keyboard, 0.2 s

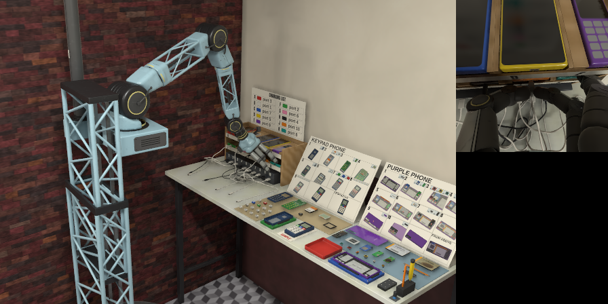R 181 955 2530, 53 80 29, 52 -3 -86, 4, tips 0 -15 157, 30 95 176, 0 13 162, -30 94 176. Camera 1063, 0 34 94, 100 -1 0

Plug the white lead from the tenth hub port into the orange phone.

> d1 w1 x4
